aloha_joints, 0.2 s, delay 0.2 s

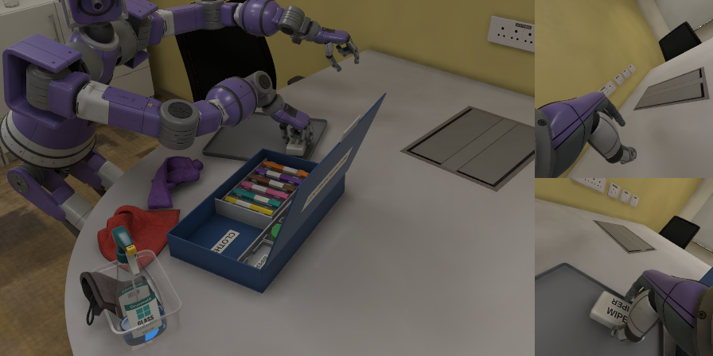R joints 105 -5 -86 71 37 -70 81, 578 190 35, -2 18 -98, 100 7 0, 28, tips 15 17 124, 15 76 125, 6 44 67, -10 40 60. L joints 103 72 -68 87 45 -41 46, 661 474 168, 39 11 -92, -89 -24 -40, 27, tips 15 -18 125, 15 -76 126, 6 -44 74, -10 -40 66. Torso joints 318. Base. Camera 966 -1146 847, -28 78 -56, 95 32 -4
[1.797, 1.256, -1.189, 1.510, 0.783, -0.722, 0.798, 0.29, 0.015, -0.018, 0.125, 0.015, -0.076, 0.126, 0.006, -0.044, 0.074, -0.010, -0.040, 0.066, 1.833, -0.083, -1.494, 1.240, 0.645, -1.229, 1.411, 0.30, 0.015, 0.017, 0.124, 0.015, 0.076, 0.125, 0.006, 0.044, 0.067, -0.010, 0.040, 0.060, 0.318, 0.000, 0.000, 0.000]

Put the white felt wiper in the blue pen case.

[1.798, 1.256, -1.188, 1.511, 0.784, -0.723, 0.797, 0.29, 0.015, -0.018, 0.125, 0.015, -0.076, 0.126, 0.006, -0.044, 0.074, -0.010, -0.040, 0.066, 1.879, -0.077, -1.479, 1.272, 0.685, -1.266, 1.410, 0.14, 0.016, 0.032, 0.122, 0.016, 0.062, 0.123, 0.006, 0.044, 0.064, -0.010, 0.041, 0.057, 0.317, 0.000, 0.000, 0.000]
